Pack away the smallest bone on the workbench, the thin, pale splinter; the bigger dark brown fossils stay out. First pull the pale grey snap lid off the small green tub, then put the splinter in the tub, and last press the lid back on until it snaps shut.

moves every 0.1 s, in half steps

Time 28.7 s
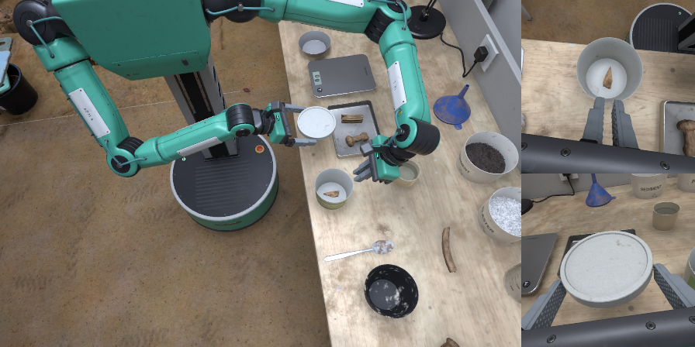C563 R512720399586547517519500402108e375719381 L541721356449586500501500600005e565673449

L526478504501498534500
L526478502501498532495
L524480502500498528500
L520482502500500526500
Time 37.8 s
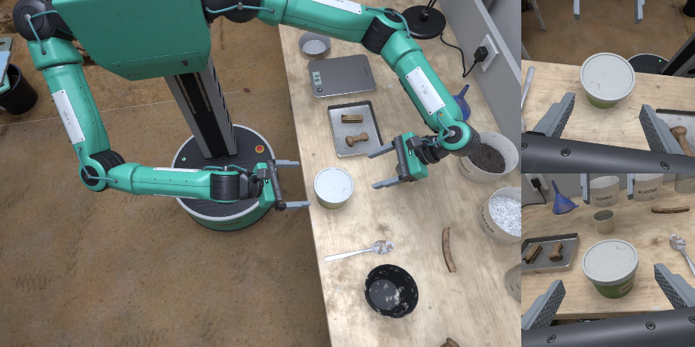C563 R504718351588543518520501402110e365705363 L549714356424565499499500600080e563678445

done
